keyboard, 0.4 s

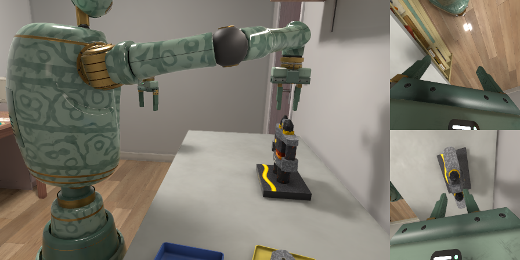R 297 152 866, 0 100 0, 99 0 -12, 39. L -215 238 1283, 0 100 0, -67 0 75, 110. Base. Camera 422, 1 26 96, 100 -2 0

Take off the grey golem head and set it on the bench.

R> d4 f2 s1
